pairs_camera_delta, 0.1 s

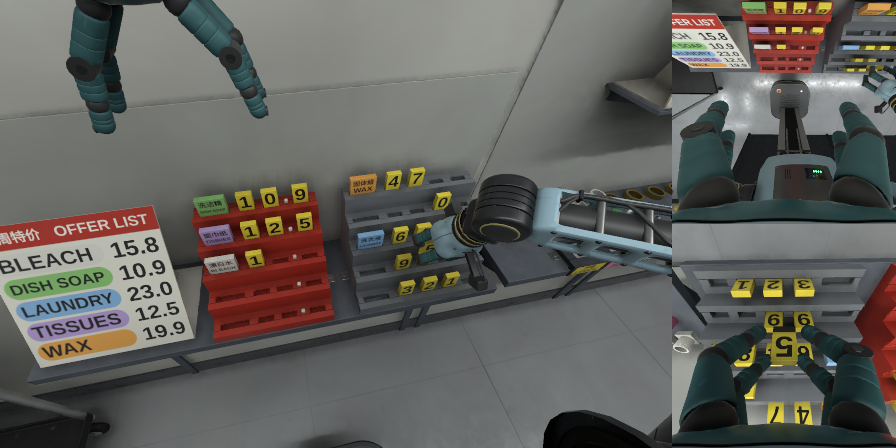R 195 51 581, -8 32 94, -98 15 -13, 35, tips 18 -26 131, 19 26 131, -19 22 132, -19 -22 132. L -141 -114 274, 0 66 75, 98 -15 13, 112, tips 19 66 131, 19 -66 131, -19 -66 131, -19 66 131. Base. Head -11 49. Camera 1450, 0 -66 -75

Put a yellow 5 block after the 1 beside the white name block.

R: position x=-73 y=-1 z=-10 rotation rx=+0.1 ry=+0.0 rz=-0.1 grip=+1 thumb thumb_x=+0 thumb_y=+0 thumb_z=+0 index index_x=+0 index_y=+0 index_z=+0 middle middle_x=+0 middle_y=-14 middle_z=-4 ring ring_x=+0 ring_y=+14 ring_z=-4 | L: position x=+0 y=+0 z=+1 rotation rx=+0.0 ry=+0.1 rz=-0.1 | base forward=+0 left=+0 turn_left=+0.0 | head pan=+0.0 tilt=-0.1
